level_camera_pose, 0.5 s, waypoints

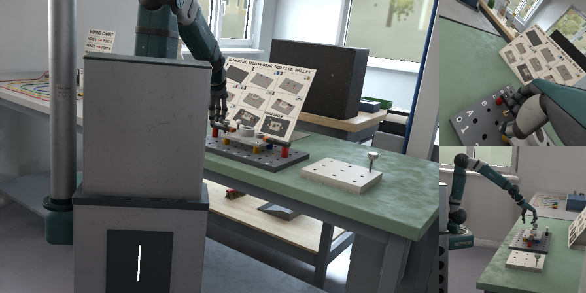R 15 329 1454, 0 100 1, 37 -1 93, 35, tips 16 20 125, 21 73 126, 4 66 123. Base. Camera 1272, 2 28 96, 100 -9 0
R504582614500600501537499593035t500500500i500500500m500500500 B500500500

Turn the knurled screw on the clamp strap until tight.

R510583612500600500543500590039i500501500m501508502
